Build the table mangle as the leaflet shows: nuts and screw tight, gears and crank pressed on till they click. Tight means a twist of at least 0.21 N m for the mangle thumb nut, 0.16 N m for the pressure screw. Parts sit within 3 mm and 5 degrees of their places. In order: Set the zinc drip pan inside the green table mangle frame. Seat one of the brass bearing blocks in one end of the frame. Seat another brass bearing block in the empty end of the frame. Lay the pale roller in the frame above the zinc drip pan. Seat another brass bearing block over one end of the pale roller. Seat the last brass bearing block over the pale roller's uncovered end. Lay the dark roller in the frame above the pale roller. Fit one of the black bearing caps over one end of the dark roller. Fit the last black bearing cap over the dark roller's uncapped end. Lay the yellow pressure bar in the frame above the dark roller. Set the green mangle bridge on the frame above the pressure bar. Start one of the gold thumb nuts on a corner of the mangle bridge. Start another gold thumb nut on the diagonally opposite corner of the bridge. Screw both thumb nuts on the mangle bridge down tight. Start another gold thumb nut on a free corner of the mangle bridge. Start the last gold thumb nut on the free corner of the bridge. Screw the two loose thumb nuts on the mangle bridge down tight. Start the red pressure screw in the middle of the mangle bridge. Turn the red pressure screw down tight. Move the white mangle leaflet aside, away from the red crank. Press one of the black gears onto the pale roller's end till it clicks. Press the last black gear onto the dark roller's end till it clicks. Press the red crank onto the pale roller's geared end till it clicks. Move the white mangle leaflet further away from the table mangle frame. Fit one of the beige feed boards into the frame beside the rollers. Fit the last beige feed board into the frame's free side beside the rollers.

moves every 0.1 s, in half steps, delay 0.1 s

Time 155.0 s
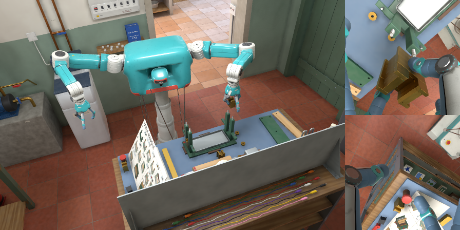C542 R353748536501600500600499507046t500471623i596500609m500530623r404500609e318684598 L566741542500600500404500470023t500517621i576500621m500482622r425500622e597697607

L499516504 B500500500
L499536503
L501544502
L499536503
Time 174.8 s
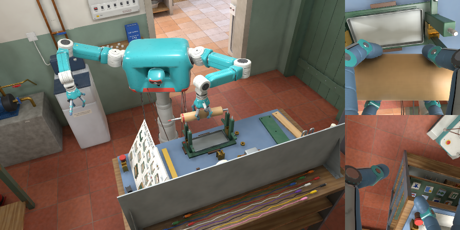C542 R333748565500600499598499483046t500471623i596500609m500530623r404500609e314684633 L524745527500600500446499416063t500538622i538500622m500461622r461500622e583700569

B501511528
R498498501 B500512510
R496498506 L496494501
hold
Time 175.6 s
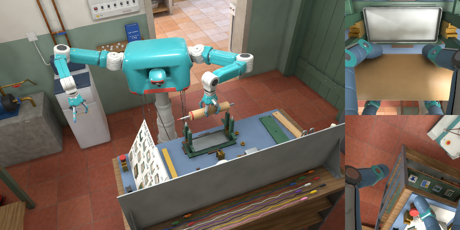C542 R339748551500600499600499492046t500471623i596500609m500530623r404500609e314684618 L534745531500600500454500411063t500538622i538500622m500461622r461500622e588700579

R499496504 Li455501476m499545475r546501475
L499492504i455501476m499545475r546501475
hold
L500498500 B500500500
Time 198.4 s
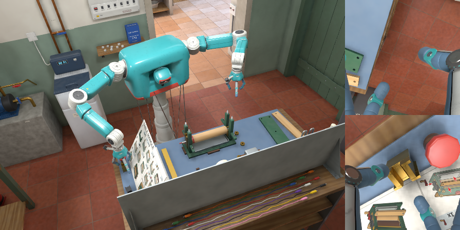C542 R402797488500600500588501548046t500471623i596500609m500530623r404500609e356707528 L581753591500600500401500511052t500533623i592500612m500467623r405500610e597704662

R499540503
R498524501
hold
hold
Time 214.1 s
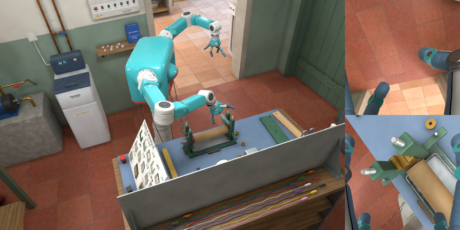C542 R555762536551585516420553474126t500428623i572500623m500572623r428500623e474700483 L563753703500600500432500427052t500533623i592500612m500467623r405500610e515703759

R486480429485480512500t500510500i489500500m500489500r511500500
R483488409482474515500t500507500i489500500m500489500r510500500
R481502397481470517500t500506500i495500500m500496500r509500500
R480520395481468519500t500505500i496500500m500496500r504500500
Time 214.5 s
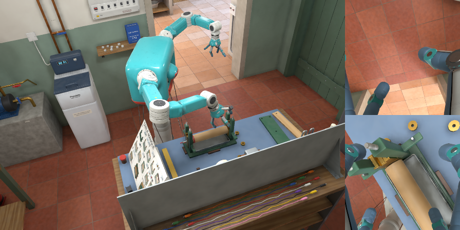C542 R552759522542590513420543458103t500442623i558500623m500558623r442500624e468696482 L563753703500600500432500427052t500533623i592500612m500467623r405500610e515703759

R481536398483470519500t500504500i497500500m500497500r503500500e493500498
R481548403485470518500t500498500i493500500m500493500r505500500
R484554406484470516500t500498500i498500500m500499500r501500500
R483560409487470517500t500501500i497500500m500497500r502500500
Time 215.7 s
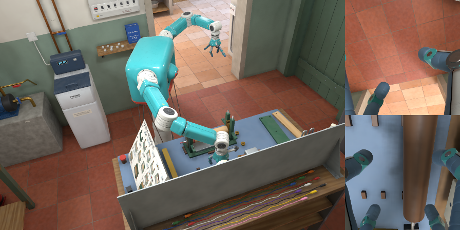C542 R541789464501600501454502411089t500449623i551500623m500551624r449500624e476710484 L563753703500600500432500427052t500533623i592500612m500467623r405500610e515703759

hold
hold
R499514492500502500500
R496534482500504500500
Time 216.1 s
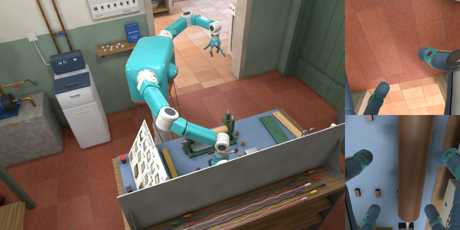C542 R540790463500600500455500411089t500449623i551500623m500551623r449500624e477710484 L563753703500600500432500427052t500533623i592500612m500467623r405500610e515703759

R495546480
R495546480500504500500
R498544488
R498540494
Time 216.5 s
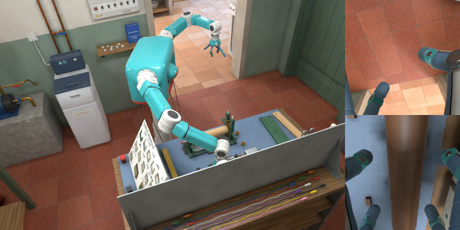C542 R540797459500600500454500411089t500449623i551500623m500551623r449500624e480717485 L563753703500600500432500427052t500533623i592500612m500467623r405500610e515703759

R497536499
R498532501
R499518503
R498504501
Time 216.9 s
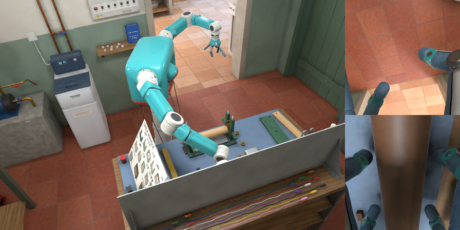C542 R540806458500600500453500412089t500449623i551500623m500551623r449500624e482722487 L563753703500600500432500427052t500533623i592500612m500467623r405500610e515703759

hold
Rt500504500i496500500m500497500r503500500
Rt500512500i489500500m500489500r511500500
Ri489500500
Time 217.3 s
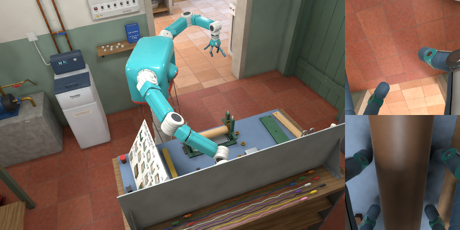C542 R540808458500600500453500412088t500449623i551500623m500551623r449500624e482723488 L563753703500600500432500427052t500533623i592500612m500467623r405500610e515703759

Ri488500500m500489500r511500500
Rt500500499i499500499m500499499r501500499
Rt500514496i480500495m500480495r520500495
Rt500529490i462500484m500462484r538500484
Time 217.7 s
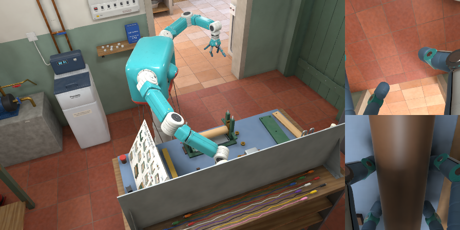C542 R540808458500600500453500412070t500458624i541500624m500542624r458500624e482723488 L563753703500600500432500427052t500533623i592500612m500467623r405500610e515703759

Rt500537483i452500473m500451473r549500473
Rt500535484i454500474m500453474r547500474
Rt500534485i454500475m500454475r546500475
hold
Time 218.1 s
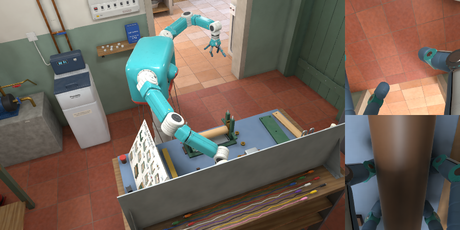C542 R540809458500600500453500412063t500462622i538500622m500538622r462500622e482723488 L563753703500600500432500427052t500533623i592500612m500467623r405500610e515703759

hold
hold
R500492500
R500490500
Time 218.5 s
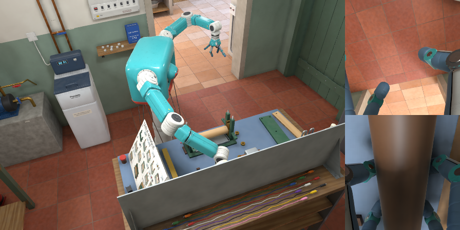C542 R540809458500600500453500412062t500462622i538500622m500538622r462500622e482723488 L563753703500600500432500427052t500533623i592500612m500467623r405500610e515703759

hold
R498490501
hold
hold
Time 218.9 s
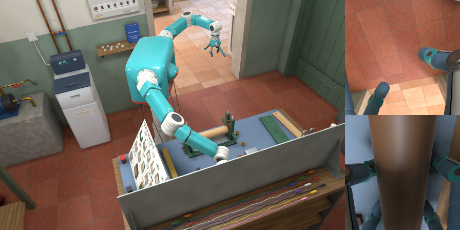C542 R540808458500600500453500412062t500462622i538500622m500538622r462500622e482723488 L563753703500600500432500427052t500533623i592500612m500467623r405500610e515703759

R499468503
R501438504
R506406511
R509388526500498500500
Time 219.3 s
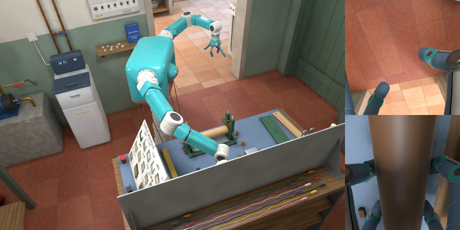C542 R540803458500600500453500412062t500462622i538500622m500538622r462500622e481719486 L563753703500600500432500427052t500533623i592500612m500467623r405500610e515703759

R511390551e482432490 Le500502500
R511402573500496500500e483438493
R509412586500494500500
R508414588500494500500
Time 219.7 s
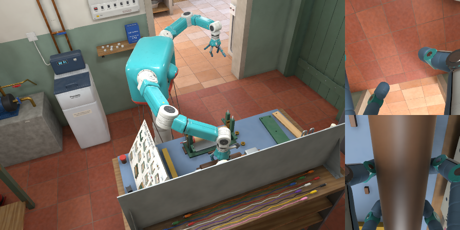C542 R543782469500600500454500411062t500462622i538500622m500538622r462500622e476705484 L563753703500600500432500427052t500533623i592500612m500467623r405500610e515704759

R508416590500494500500
R509418592500494500500
R510424596500494500500
R510430600500494500500
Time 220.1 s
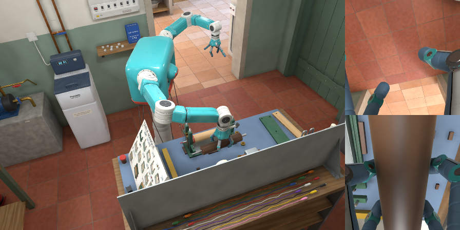C542 R545765488500600500458500409062t500462622i538500622m500538622r462500622e475697484 L563753703500600500432500427052t500533623i592500612m500467623r405500610e515704759

R509436605500494500500
R510444609500494500500
R511452611500492500500e545480525
R512458612500492500500e550482529
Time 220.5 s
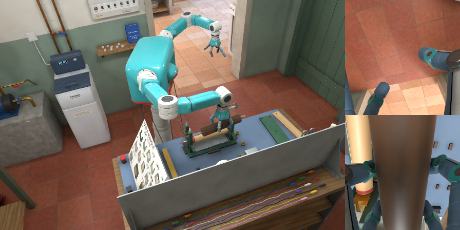C542 R548752511500600500462500407062t500462622i538500622m500538622r462500622e481694487 L563753703500600500432500427052t500533623i592500612m500467623r405500610e515704759

R509462611500494500500e554486534
R509468605499494498500e552492535
R506474585499494498500e545492533
R504480560500496500500e532492525
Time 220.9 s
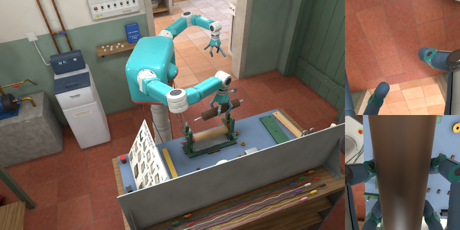C542 R550746532500600500466500406062t500462622i538500622m500538622r462500622e492691494 L563753703500600500432500427052t500533623i592500612m500467623r405500610e515704759

R500486530e518494515
R499492509e503498503
R498494501
hold
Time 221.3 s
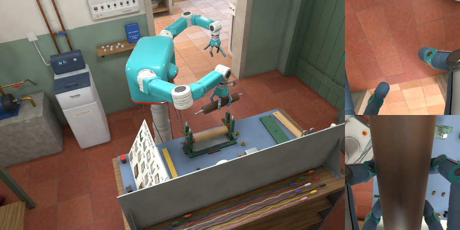C542 R552744543500600500468500405062t500462622i538500622m500538622r462500622e497689498 L563753703500600500432500427052t500533623i592500612m500467623r405500610e515703759

hold
hold
R496496501
R496498501
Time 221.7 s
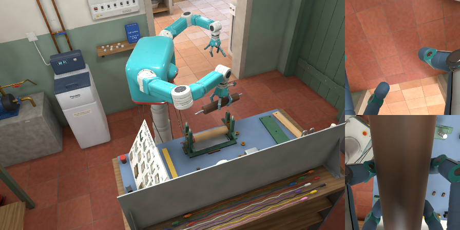C542 R552744543500600500468500405062t500462622i538500622m500538622r462500622e497689498 L563753703500600500432500427052t500533623i592500612m500467623r405500610e515704759

hold
hold
hold
B499500496
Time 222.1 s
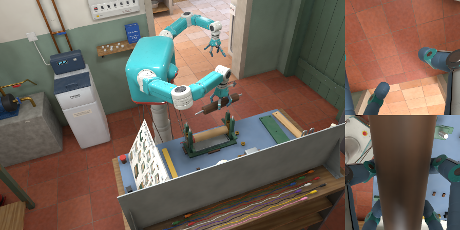C542 R552744543500600500468500405062t500462622i538500622m500538622r462500622e497690498 L563753703500600500432500427052t500533623i592500612m500467623r405500610e515704759

B498500483
B496500466
R493492498 L497496497 B494500454
B494498454
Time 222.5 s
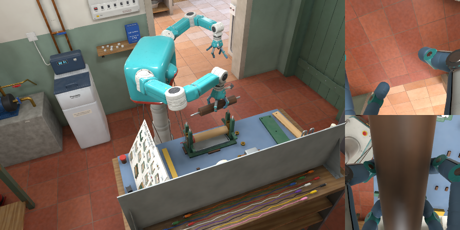C542 R545744537500600500462500408062t500462622i538500622m500538622r462500622e489690496 L567753696500600500427500432052t500533623i592500612m500467623r405500610e521703756

B496496464
B498495479
hold
R499494503 L496498506
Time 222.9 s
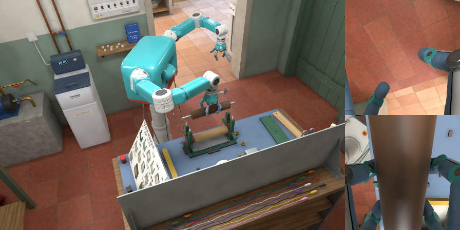C542 R535744530500600500454500411062t500462622i538500622m500538622r462500622e474690494 L571753687500600500422500438052t500533623i592500612m500467623r405500610e532704749

hold
hold
hold
hold
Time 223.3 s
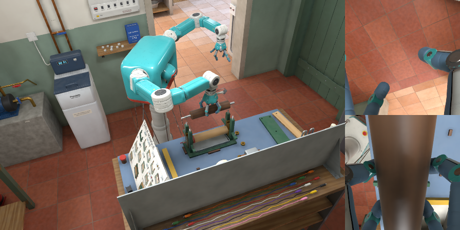C542 R535744530500600500454500411062t500462622i538500622m500538622r462500622e473690494 L571753687500600500421500438052t500533623i592500612m500467623r405500610e533704749

L498496501
hold
hold
R500514500 B500500500
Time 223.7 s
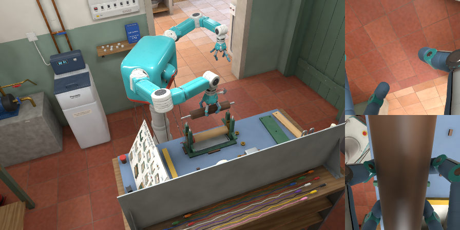C542 R535744530500600500454500411062t500462622i538500622m500538622r462500622e473690494 L571753687500600500421500438052t500533623i592500612m500467623r405500610e532704749

R500534500t500533486i454499474m500454474r546499475
R497542499i454499474r546499475
R499536498i454499474r546499475
R500520500i455499474r546499475
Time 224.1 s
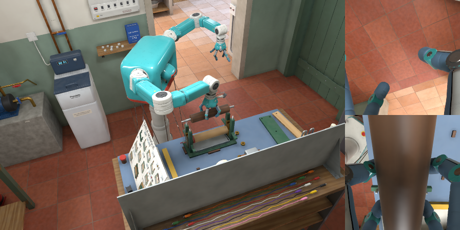C542 R535752530500600500454500411062t500462622i538500622m500538622r462500622e474693494 L570753687500600500421500438052t500533623i592500612m500467623r405500610e532704749

Ri455499474r546499475
Ri454499474r546499475
Ri454499474r546499475
Ri454499474r546499475
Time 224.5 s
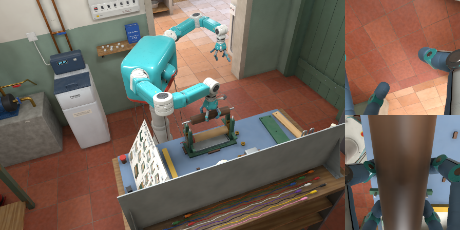C542 R535754530500600500454500411062t500462622i538500622m500538622r462500622e474694494 L571753687500600500421500438052t500533623i592500612m500467623r405500610e532704749

Ri455499474r546499475
Ri455499474r546499475
R497492499i454499474r546499475
Ri454499474r546499475
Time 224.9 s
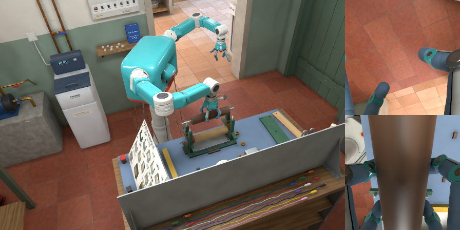C542 R535754530500600500454500411062t500462622i538500622m500538622r462500622e474694494 L571753687500600500421500438052t500533623i592500612m500467623r405500610e532704749

Ri454499474r546499475
Ri455499474r546499475
Ri455499474r546498475
R497506503i454498474r546498475
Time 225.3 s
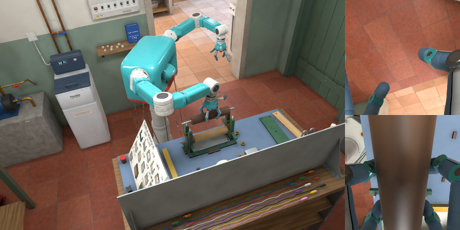C542 R535754530500600500454500411062t500462622i538500622m500538622r462500622e474694494 L571753687500600500421500438052t500533623i592500612m500467623r405500610e532704749

R497526503i454498474r546498475
R494548502500502500500i454498474r546498475
R494564502i454498474r546498475
R494570502500502500500i454498474r546498475
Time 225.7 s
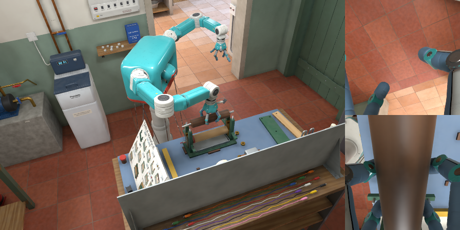C542 R535763530500600500453500412062t500462622i538500622m500538622r462500622e474697493 L571753687500600500421500438052t500533623i592500612m500467623r405500610e532704749

R497566503i454498474r546498475
R499552503i454498474r546498475
R498536501i454498474r546498475
R498522501i454498474r546498475
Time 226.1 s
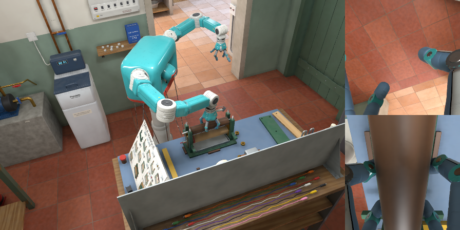C542 R534777530500600500453500412062t500462622i538500622m500538622r462500622e476705494 L571753687500600500421500438052t500533623i592500612m500467623r405500610e532704749

R498514501i454498474r546498475
R498512501i454498474r546498475
R496512501i454498474r546498475
R496508501i455498474r546498475
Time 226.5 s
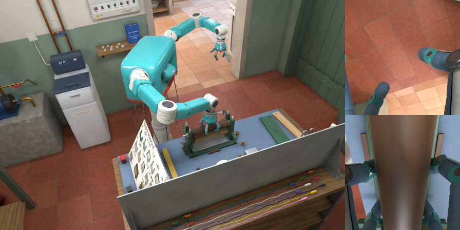C542 R534782530500600500453500412062t500462622i538500622m500538622r462500622e476708494 L571753687500600500421500438052t500533623i592500612m500467623r405500610e532703749

R498500501i454498474r546498475
Rt500533487i455498475r545498475
Ri455498475r545498475
Ri455498475r545498476
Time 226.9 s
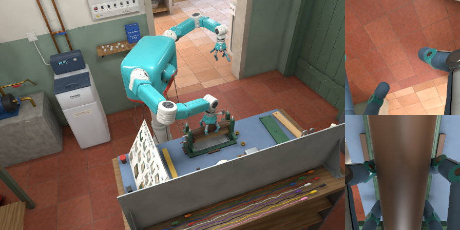C542 R534783530500600500453500412062t500462622i538500622m500538622r462500622e476709494 L571753687500600500421500438052t500533623i592500612m500467623r405500610e532703749

R498500501t500530490i460498483m500459483r540498484
Rt500515499i478498497m500474493r518498497
Rt500494506i519499505m500501505r481499504
R498502501t500471502i550500492m500525503r450500492
Rt500467499i551500488m500532500r448500488
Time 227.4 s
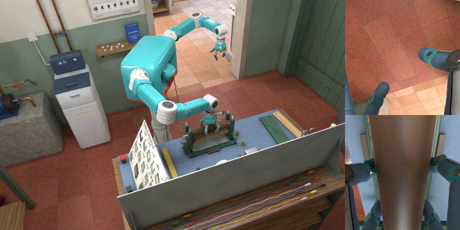C542 R534782530500600500453500412065t500460624i540500625m500539624r460500624e476709494 L570753687500600500421500438052t500533623i592500612m500467623r405500610e532703749

Rt500474496i537500486m500529497r459500483
Ri516500491m500517496
Ri509500494r491500493
Rt500498500i507500495
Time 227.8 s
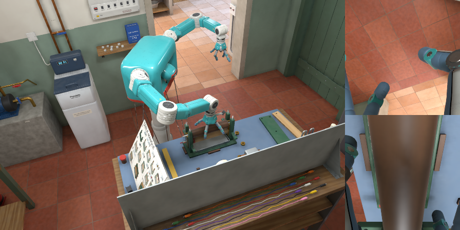C542 R534783530500600500453500412126t500429623i589500614m500570624r408500612e477709494 L571753687500600500421500438052t500533623i592500612m500467623r405500610e532704749

Ri505500496
hold
R498482501
R498454501e497472499 Le500500500
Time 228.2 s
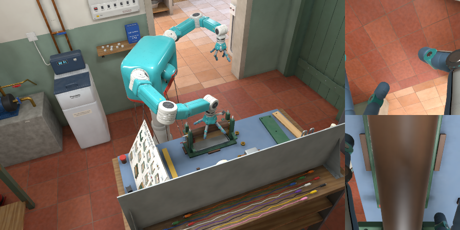C542 R534783530500600500453500412126t500427623i596500609m500573623r404500608e477709494 L571753687500600500421500438052t500533623i592500612m500467623r405500610e532704749

R500422500500506500500t500509500m500492500e490454495
R498396501500518500500t500512500m500488500
R497382499498540501500m500489500
R497380499498566501500t500509499m500490499
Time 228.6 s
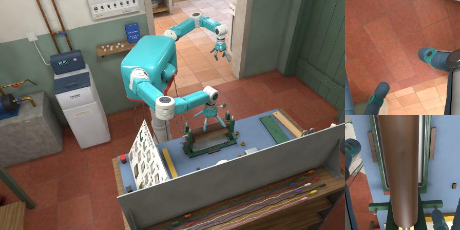C542 R534768530500600500447500415118t500434624i596500609m500566624r404500608e475701493 L571753687500600500421500438052t500533623i592500612m500467623r405500610e532703749

R497386499499584498500t500507500m500489500
R497394497497588499500t500506500m500489500
R492410490498588501500t500505500m500488500
R488430479500588500500t500506500m500488500e479460501
